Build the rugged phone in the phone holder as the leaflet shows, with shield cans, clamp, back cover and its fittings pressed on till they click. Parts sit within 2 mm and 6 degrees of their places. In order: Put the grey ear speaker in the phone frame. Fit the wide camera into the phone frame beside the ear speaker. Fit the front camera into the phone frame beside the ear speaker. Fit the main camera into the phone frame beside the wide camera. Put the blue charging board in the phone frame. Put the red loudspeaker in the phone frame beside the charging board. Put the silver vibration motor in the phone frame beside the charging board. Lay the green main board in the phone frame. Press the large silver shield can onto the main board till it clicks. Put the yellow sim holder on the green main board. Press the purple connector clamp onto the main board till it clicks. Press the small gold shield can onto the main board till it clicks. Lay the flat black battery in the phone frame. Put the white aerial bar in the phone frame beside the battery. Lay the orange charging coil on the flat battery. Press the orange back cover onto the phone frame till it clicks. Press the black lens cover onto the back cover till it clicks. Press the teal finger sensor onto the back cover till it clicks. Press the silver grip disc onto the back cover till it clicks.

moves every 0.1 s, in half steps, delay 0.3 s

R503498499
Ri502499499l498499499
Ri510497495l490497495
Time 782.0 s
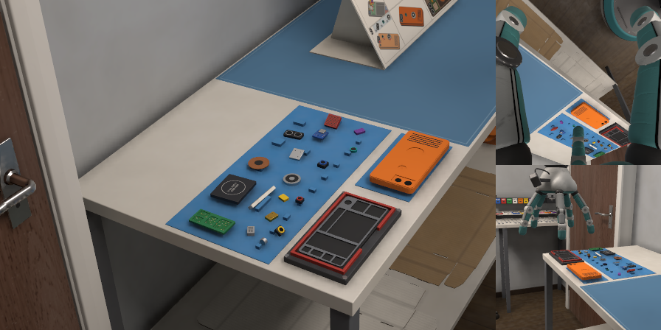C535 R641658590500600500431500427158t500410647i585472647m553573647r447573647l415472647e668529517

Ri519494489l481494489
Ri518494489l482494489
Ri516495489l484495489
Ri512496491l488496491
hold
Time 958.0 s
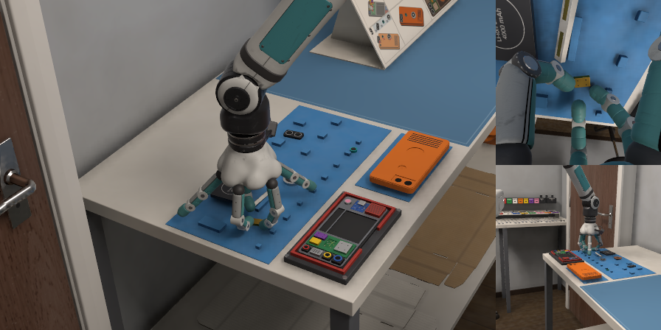C535 R489716523501600500524500403024t500480632i613463629m513518647r489516633l387463629e557578508

R504488502
hold
R503498499
hold
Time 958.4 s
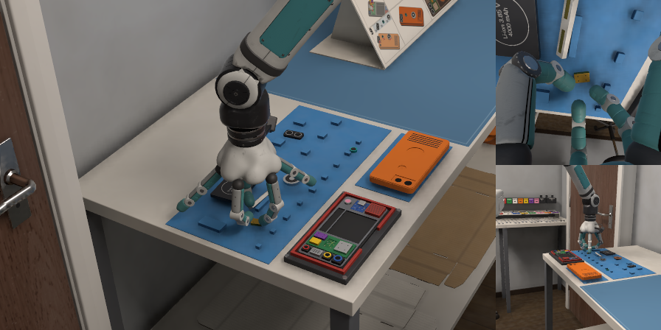C535 R489713524500600500524500403024t500480632i613463629m513518647r489516633l387463629e558576508

R503498499500502500500t500502500m497497490r501498499l499500499
R502492501500510500500t500500501m499498487r500500499
R504488502499522502500
R504486500499540502500t500499500m501501494
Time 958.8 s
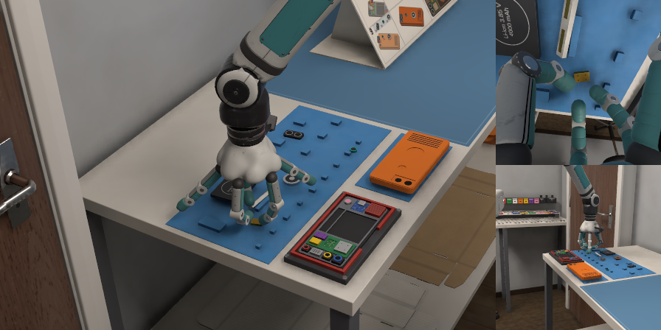C535 R489713524501600500524500403024t500480632i613463629m513518646r489516633l387463629e558576508

R504488500501558503500m500501498
R502490501501574503500
R504492500499586502500
R504496500500592500500
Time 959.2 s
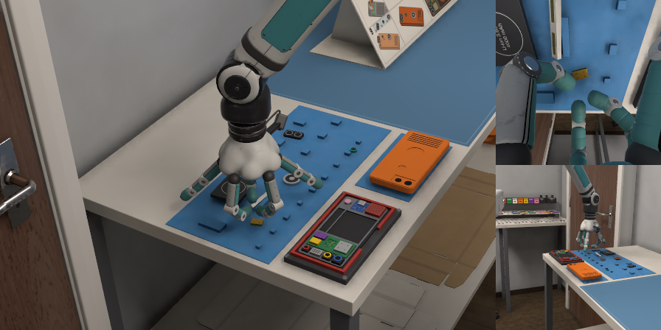C535 R489711524500600500501500400022t500481633i613463629m512515633r489516632l388464630e558575508

R504498500502596501500
R504500500504596502500
R504500500504596502500
R504502502501594503500
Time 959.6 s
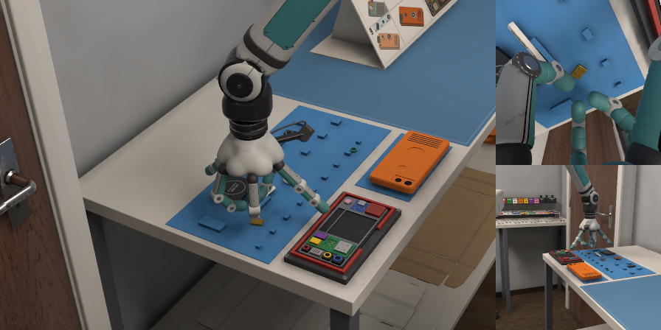C535 R489710524499600501439500421022t500480633i613464629m511516633r489516632l388464630e559573508

R504504502501590503500
R504508502502582501500
R503510499503572499500
R503512499503554499500
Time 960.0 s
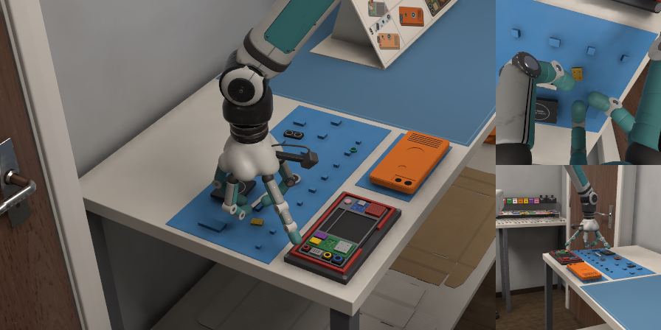C535 R490711524499600504402500481022t500480633i613464629m511516633r489516632l388464630e559573507

R503514499500534500500
R504510500499518502500
hold
R502498501
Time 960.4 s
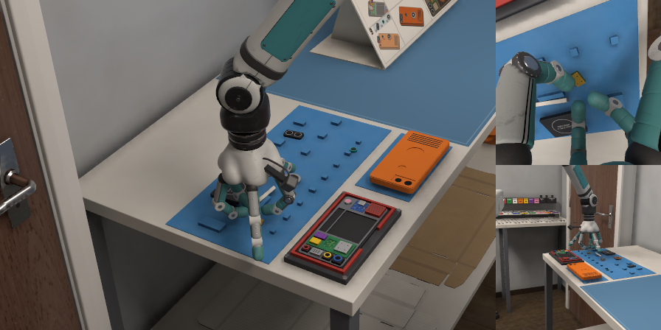C535 R490714524502600505404501529022t500480633i613464629m511516633r489516632l388464630e557576507

hold
hold
R504504500500500500500
R504512502501502498500
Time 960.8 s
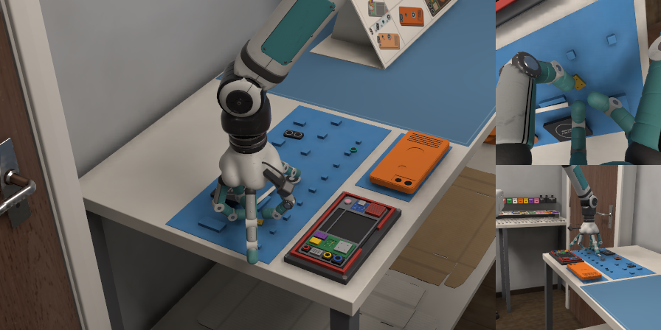C535 R490715524502600505406500534022t500480633i613464629m511516633r489516632l388464630e557577507

R503516503
R504518502
R502510501
hold
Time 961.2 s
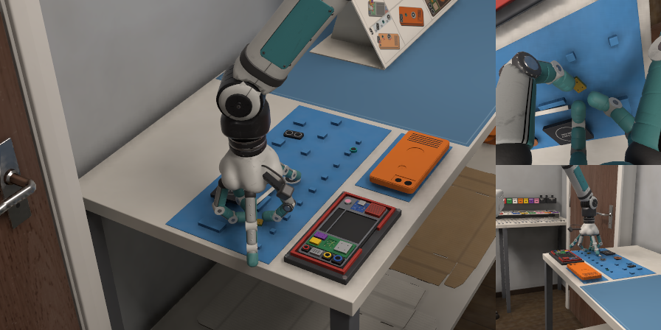C535 R490717524503600505406501534022t500480633i613464629m511516633r489516632l388464630e556579507

R504498500
hold
hold
hold
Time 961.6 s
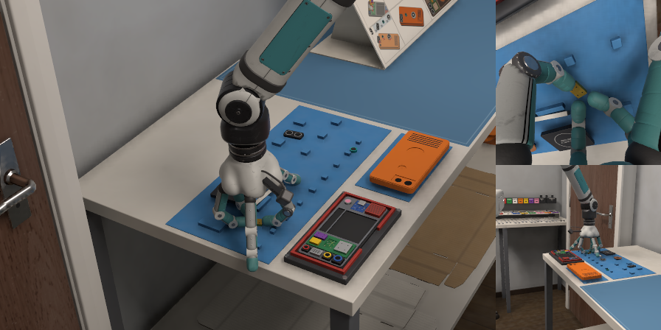C535 R490719524503600505406501534022t500480633i613464629m511516633r489516632l388464630e556581507

Rt500502500m499498500r501498500l499499499
Rt500505500m497496500r502496500
Rm497496500
Rm497496500r503496500
Rt500501498m499499498r501500499
Rt500501498i498500501l501501501
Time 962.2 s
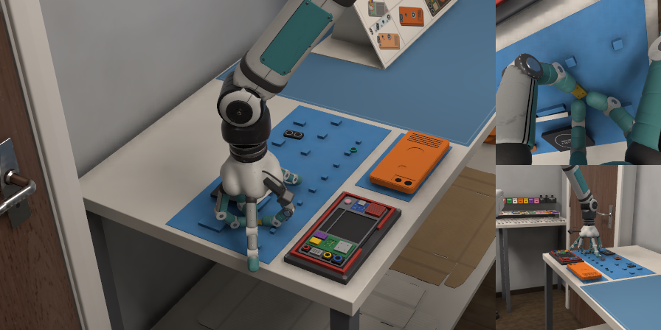C535 R490719524503600505406501534018t500483633i613464629m510514633r490514632l388463630e556581507

R503498499i498501502m500499498r500500499l502501502
R503490499i498501502l502501502
R505480498500496500500i497501503l502501502
R516468490499482502500i498500502m500499500
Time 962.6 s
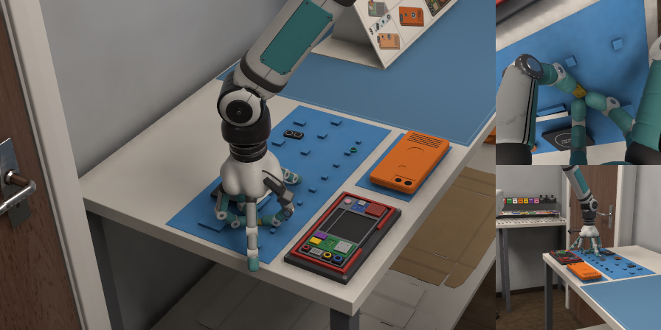C535 R490719524503600505406501534017t500483632i611464631m509514632r491513632l388464630e556581507

R531460479497462501500
R550462468497438501500
R566472457496418500500t500501500
R575482451496406498500i501500499
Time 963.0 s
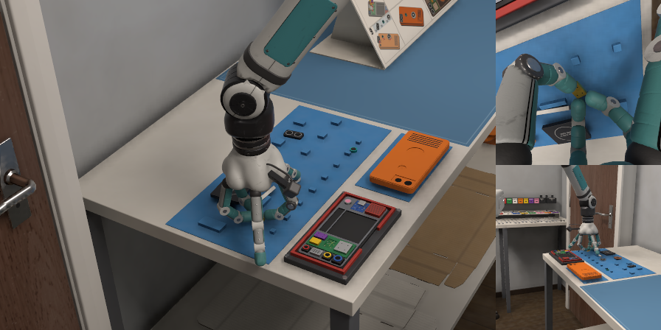C535 R492714523502600505403500525017t500483632i609464633m510513632r490513632l390465632e557577507

R578490450496402498500
R575498451496404498500r501499499
R566504457497416497500
R550510468497438497500
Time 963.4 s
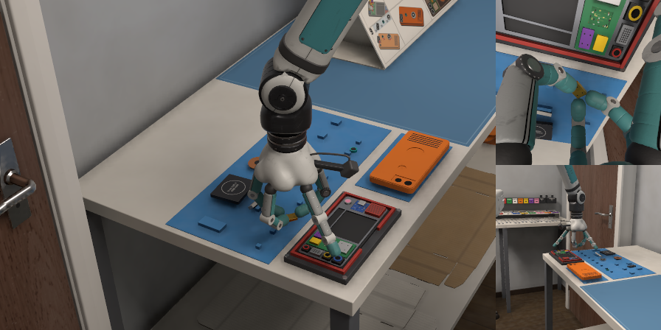C535 R506709513499600502407500462017t500483633i608465633m510513633r490513632l390465632e563564503

R531512479498462499500
R515506491498482499500m499500500
hold
hold
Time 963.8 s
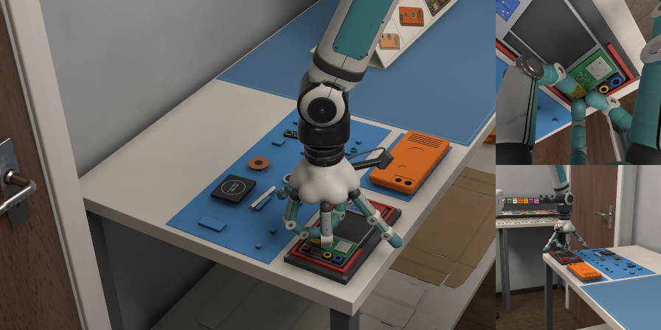C535 R519711504500600500442500419017t500483633i607465634m510513633r490513632l391465632e567558499

R502504501
R502508501502502501500
R503508499
R503506499
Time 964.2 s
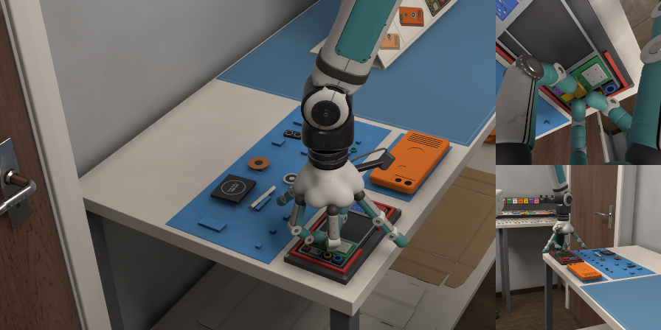C535 R520712503501600500446500416017t500483633i607465634m509513633r490513632l391465632e566558498

hold
R502500501
Rm500499500
hold
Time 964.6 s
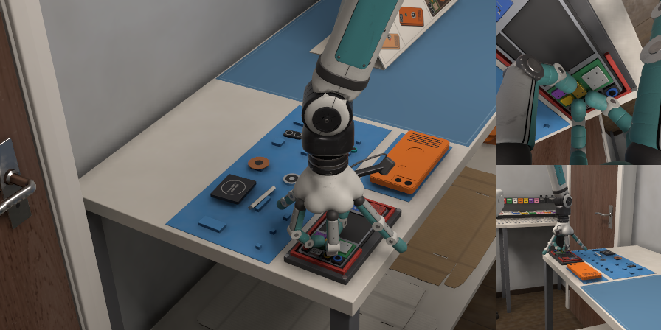C535 R519714503501600500445501417017t500483633i607465634m509513633r490513632l391465632e565560498

R503498499502500501500
R503496499509504504500
R503496499518510508500
R501498498516508507500
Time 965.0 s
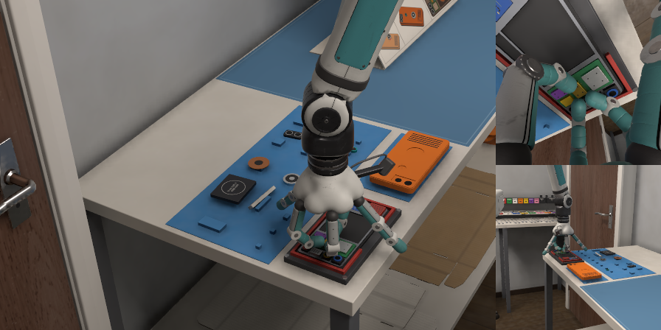C535 R519714503500600501445501417017t500483633i607465634m510513633r491513632l391465632e565560498

hold
hold
Rm499499499
hold
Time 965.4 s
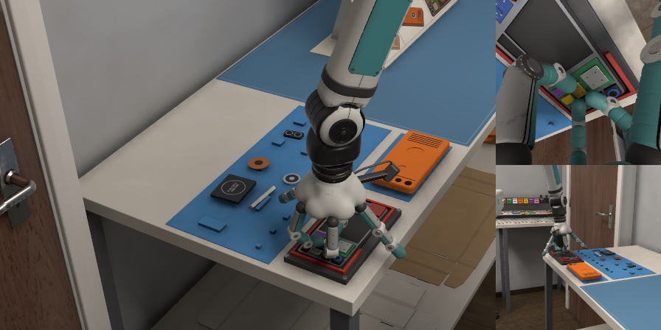C535 R519714503497599511441507420017t500483633i607465634m510513633r491513632l391465632e565559495

hold
R502498501498498499500
R500498500495494498500
hold
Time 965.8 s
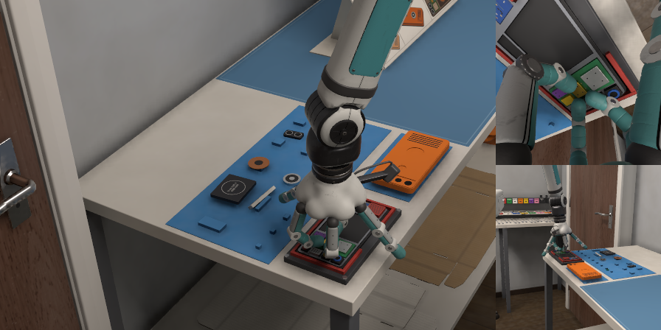C535 R519714504497599511441507420017t500483633i607465634m510513633r491513632l391465632e565559494

R502500501
hold
hold
Ri502499498
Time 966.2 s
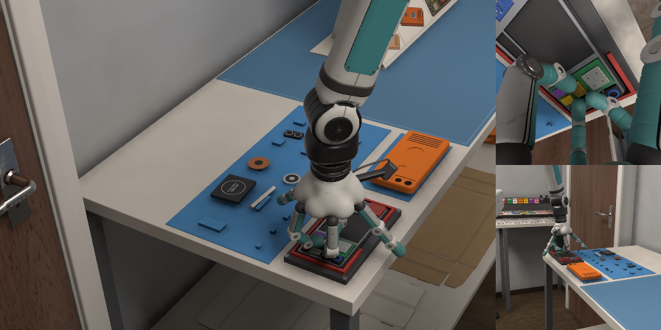C535 R519714504498600508443505418016t500483633i607465634m510513633r491513632l391465632e565560495

Ri501500499
Rt500499500i501500500m500501500
Rm501501500r499501500
Rt500498500
Ri500499500m501502500r499502500
Rt500498500i501500500m502502500r499502500
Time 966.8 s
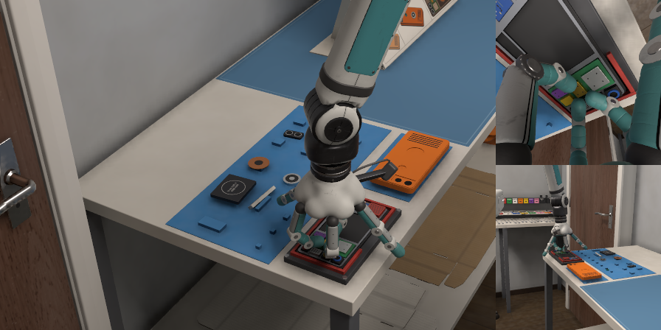C535 R519714504498600508443505418016t500483633i606466635m510513633r491513632l391465632e565560495

Rm502503501
hold
R503494499
R503490499
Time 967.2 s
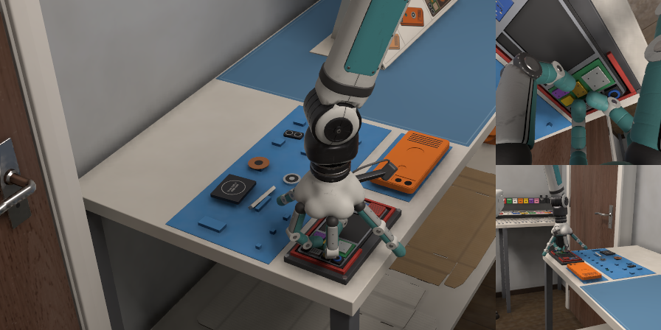C535 R519714504498600508443505418020t500481633i608465634m510514632r490514631l391465632e565560495

R502490501i503499498l499500499
R504492502i505498496r499500501l498499498
R504494502i505498495m500499500l497499497
Ri504498496r499501501
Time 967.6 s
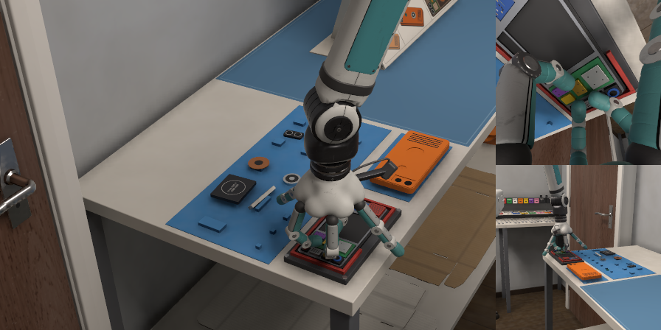C535 R519713503498600508443505418023t500480633i606466636m512516633r490515632l391465632e566559495

R503498499i504499496m499499499
Ri504499496
Rt500502499m498498499r501499500
R504498502496500500500t500505500m497496500r503496500
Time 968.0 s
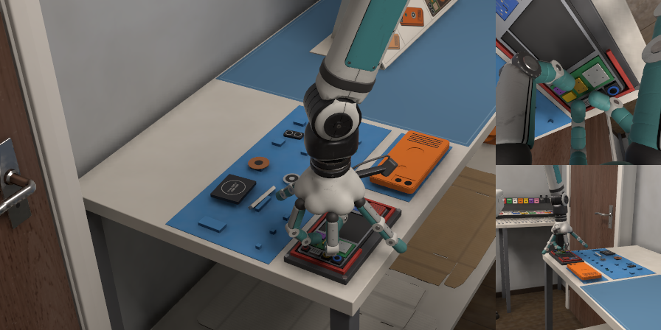C535 R519712504498600508443505418023t500480633i609465633m512516633r489515632l388464630e566559495

R505498502490500498500t500505500
R505496502488500497500t500505500m497496500r503496500
R504498502491500496500t500505500m497496500r503496500
R502502501495500498500t500501499m500499499r500499499
R502506501t500505497i502499498m497496497r503496497l502500502
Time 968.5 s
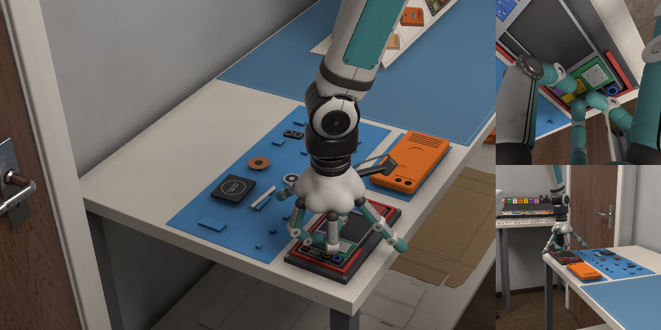C535 R519712504498600505443503418015t500484633i609465633m509513633r491513633l388464630e566559497

R504504502t500501500i504499496m499499500r501499500l500500499
R504502500t500502499i503499497m498498499r502498499l501500500
R503500499500494500500t500506496i501500499m495495496r505495496l502501502
R500500500500490500500t500511491i498501502m493491491r507491491l504501503
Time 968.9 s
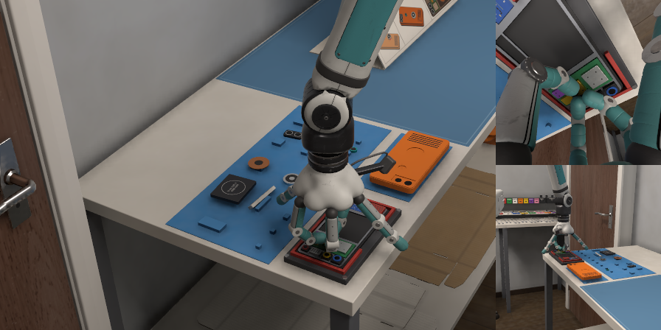C535 R519713504500600500443500418008t500488632i609465633m507510632r492510632l388464630e566560498

R500498500499492502500t500498502i504498496m499501501r501501501l496499496
Rt500497503i504498496m499502501r501502501l496499496
R504492500500500500500t500496504m500503503r500502502l496499496
R502488501i504499496r501501501l497499498
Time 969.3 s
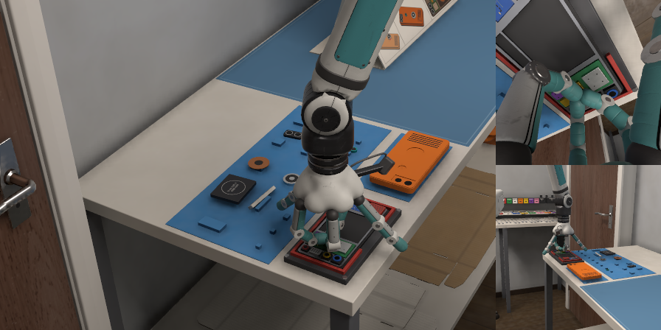C535 R519714504501600500446500416000t500494628i607465634m506505630r494506630l392465634e565560499

R502480501
R502476501l496499497
R503482499i502499498l496498496
hold
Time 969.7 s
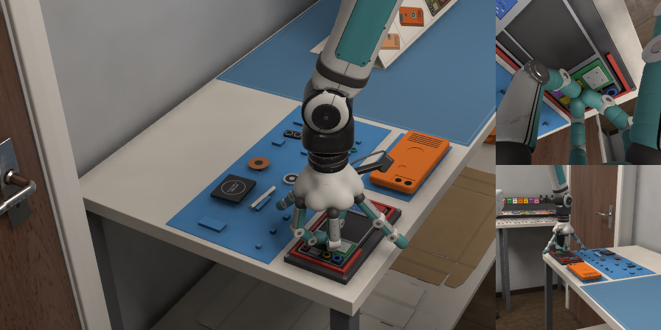C535 R519713504500600500448500415004t500490632i609464633m507508632r493508633l393465635e566559499

Rl497499497
Ri504499496
hold
R504500502
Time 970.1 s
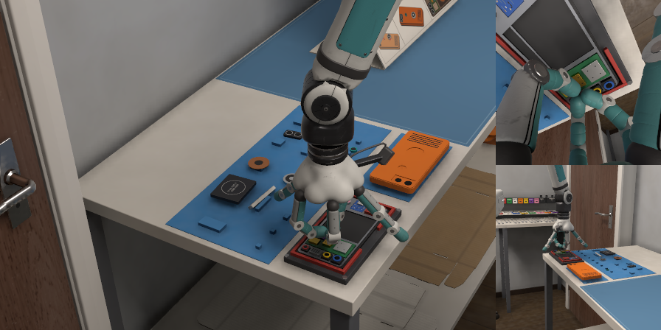C535 R519709504500600500447500415005t500490632i609464633m507508633r493508633l389464631e568557498

R504502502i502499498
R504508502
R504516502
R504514502i504499496
R502508501
R503506499
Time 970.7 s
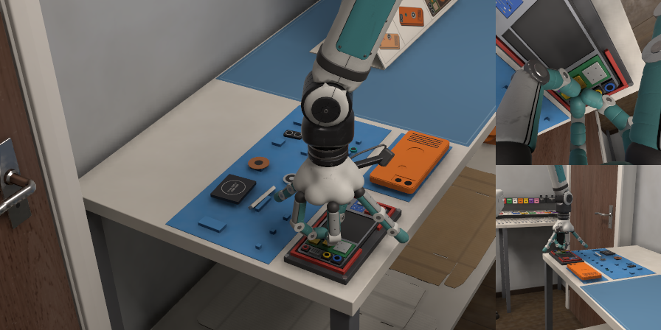C535 R519711504500600500447500415005t500490632i609464633m507508633r493508633l389464631e567558499

R504504500i502499498
R502500501500496500500
R502498501500494500500
Ri504499496
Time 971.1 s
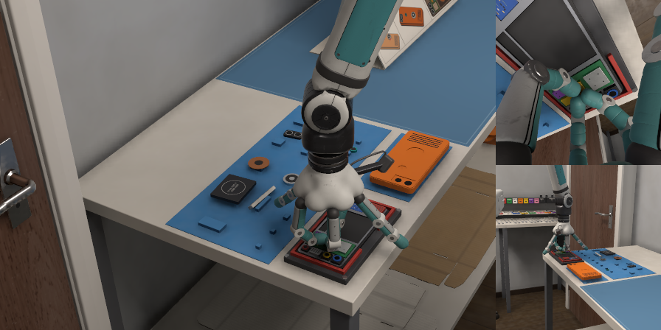C535 R519714504500600500447500415005t500490632i609465633m507508633r493508633l389464630e565560499

hold
R503494499
R503488499i502499498
R502480501
